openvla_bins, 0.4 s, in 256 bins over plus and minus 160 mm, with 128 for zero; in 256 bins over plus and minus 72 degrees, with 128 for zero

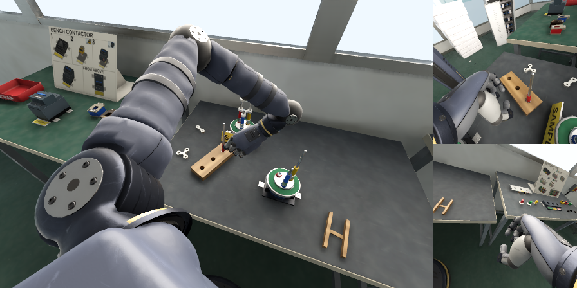R 495 383 141, -17 52 84, 76 -48 45, 11, tips 17 28 106, 18 66 108, 6 43 74, -10 40 66, -21 39 59. L 65 8 665, -22 36 91, 85 -38 36, 11, tips 17 -28 106, 18 -65 108, 6 -43 74, -10 -41 66, -21 -39 59. Base. Head 50 47. Camera 606, 0 -68 -73

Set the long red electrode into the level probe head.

128 128 128 128 128 128 29 128 128 128 128 128 128 128 128 128 128 128 128 128 128 128 122 133 139 128 130 130 29 128 128 128 128 128 128 128 128 128 128 128 128 128 128 128 128 128 128 128 128
